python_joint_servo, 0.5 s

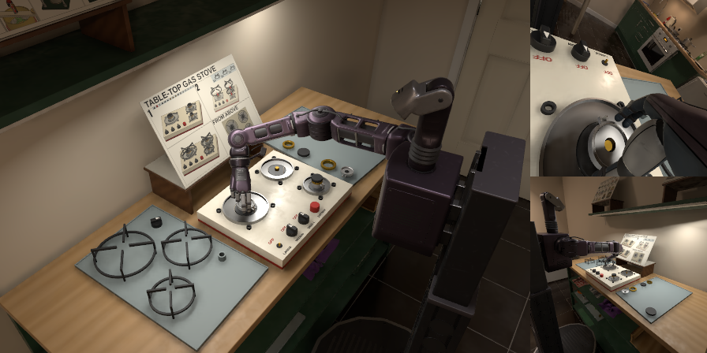R joints 85 15 -101 50 132 -78 -94, 539 -14 881, 0 0 -100, -53 85 0, 65, tips 13 0 105, 20 78 106, 5 78 105, -8 34 53, -18 33 48. Torso joints 633. Base. Camera -11 914 1873, 35 -69 -64, -89 -46 0
arm.servo_j([1.488, 0.260, -1.760, 0.879, 2.301, -1.362, -1.648])
arm.gripper.move(0.065)
arm.move_thumb(0.013, 0.000, 0.105)
arm.move_index(0.020, 0.078, 0.106)
arm.move_middle(0.005, 0.078, 0.105)
arm.move_ring(-0.008, 0.034, 0.053)
arm.move_little(-0.018, 0.033, 0.048)
torso.move(0.633)
base.move(0.000, 0.000, 0.000)

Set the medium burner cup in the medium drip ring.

arm.servo_j([1.590, 0.586, -1.799, 1.382, 2.235, -1.055, -1.204])
arm.gripper.move(0.057)
arm.move_thumb(0.012, 0.003, 0.105)
arm.move_index(0.020, 0.075, 0.106)
arm.move_middle(0.005, 0.075, 0.105)
arm.move_ring(-0.008, 0.034, 0.055)
arm.move_little(-0.017, 0.033, 0.049)
torso.move(0.639)
